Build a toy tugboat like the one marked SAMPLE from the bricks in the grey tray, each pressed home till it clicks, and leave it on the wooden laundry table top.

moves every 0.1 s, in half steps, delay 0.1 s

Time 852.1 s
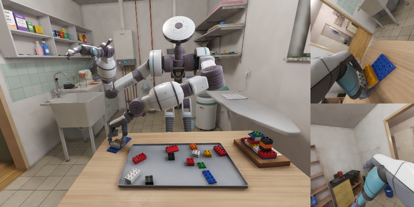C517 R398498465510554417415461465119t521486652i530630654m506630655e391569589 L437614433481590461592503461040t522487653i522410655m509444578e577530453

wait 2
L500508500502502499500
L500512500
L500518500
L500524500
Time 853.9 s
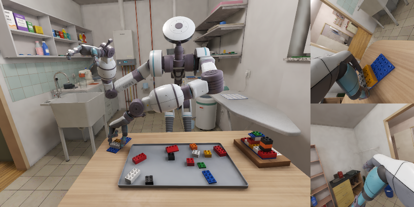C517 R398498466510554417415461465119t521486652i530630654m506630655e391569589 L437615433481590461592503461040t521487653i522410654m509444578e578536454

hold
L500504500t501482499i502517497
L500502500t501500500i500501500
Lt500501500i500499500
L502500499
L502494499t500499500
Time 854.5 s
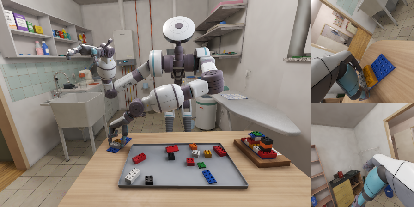C517 R398497465510554417415461465119t521486652i530630654m506630655e391569589 L437615433481590462592503460043t521490653i522408655m509444578e578536454

L500486500t500501500i500499500
L500470500t500504500i500495500m500500501
L502456499t500506500i499487500m500501506e504470495
L504448492501494502500t501508500i500485500m500500507e507462493
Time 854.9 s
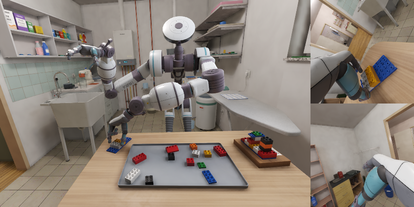C517 R398498465510554417415461465119t521486652i530630654m506630655e391569589 L437611433481590462592503460047t521492653i522404655m509444579e578535453

L505448484501488502500t501508500i500486500m500500507
L509456471501480502500m500500507
L511460457500474503500t500502500i500496500m500501506
L516468441500468503500t500499500m500501505
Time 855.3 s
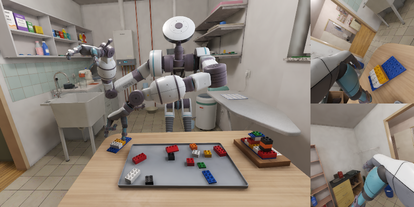C517 R398497465510554417415461465119t521486652i530630654m506630655e391569589 L439600428484590460595504470064t522501653i521388655m509445589e580527452

L522476432498464504500t500498500
L524482424498462504500t500497500e510494497
L525490422498462504500e504500499
L522496422497462502500t500498500e501508502
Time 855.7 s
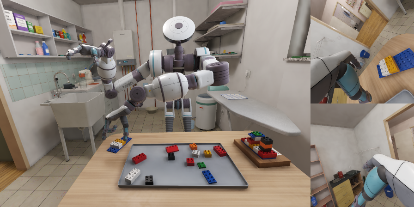C517 R398498465510554417415461465119t521486652i530630654m506630655e391569589 L443596416491590457600506493062t521499653i521388655m509446592e583525451

L524502424497462502500e497514502
L524506424497464502500e492516503
L522504422495464504500e488516504
L522506422495462504500e482516506
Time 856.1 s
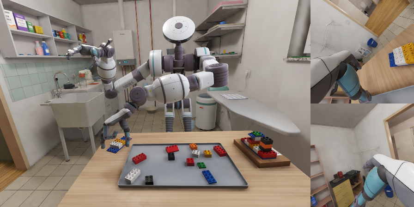C517 R398497465510554417415461465119t521486652i530630654m506630655e391569589 L449595397503589455597508522060t522497653i521388655m509446593e582527452

L522508422494462502500e478516506
L522504422494462502500e473512507
L521508428496464501500e468528511
L519506431496468501500e468538514
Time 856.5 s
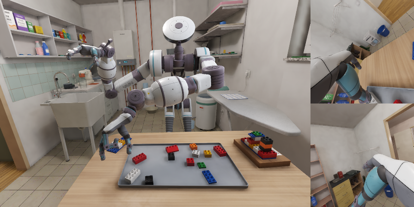C517 R398498465510554417415461465119t521486652i530630654m506630655e391569589 L455596381513588455587511548060t522497653i521388655m509446593e578530453

L518510440496474501500
L516508447496482501500
L514506455497488500500
L508508470
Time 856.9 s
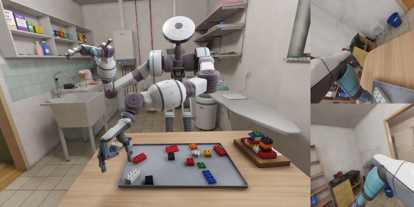C517 R398498465510554417415461465119t521486652i530630654m506630655e391569589 L459598369520588457578512562060t522497653i521388655m509446593e572535455

L505508484
L503506493
hold
hold
